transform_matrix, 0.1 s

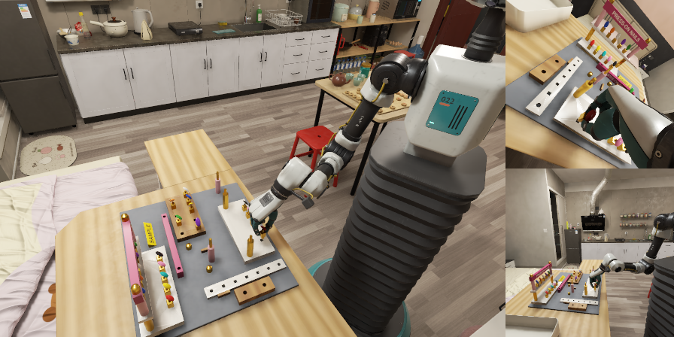R 413 -344 73, -1 0 -100, 87 -50 -1, 3, tips 16 34 124, 17 60 126, 7 45 63, -10 43 56, -22 42 51. Base. Camera 949 -52 801, -66 -42 -62, -57 82 5
matrix: 0.500 0.866 -0.005 0.413 0.866 -0.500 0.003 -0.344 0.000 -0.006 -1.000 0.073; gripper: 0.003; thumb: 0.016 0.034 0.124; index: 0.017 0.060 0.126; middle: 0.007 0.045 0.063; ring: -0.010 0.043 0.056; little: -0.022 0.042 0.051
base: 0.000 0.000 0.000

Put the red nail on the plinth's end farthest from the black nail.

matrix: 0.508 0.861 0.019 0.413 0.861 -0.508 -0.015 -0.345 -0.003 0.024 -1.000 0.071; gripper: 0.000; thumb: 0.017 0.047 0.120; index: 0.018 0.045 0.121; little: -0.021 0.041 0.052
